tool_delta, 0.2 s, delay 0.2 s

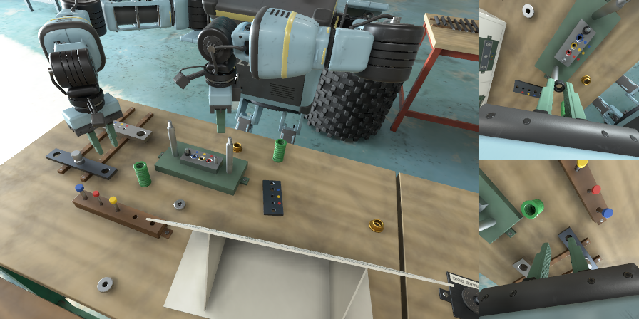R -322 483 521, 0 100 0, -68 0 -73, 30. L -31 426 545, 0 100 0, -5 0 100, 18. Base. Camera 617, 3 71 71, 100 -4 0

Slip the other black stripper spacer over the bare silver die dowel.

R500500502500500500500 L517510585500501501492 B500500500
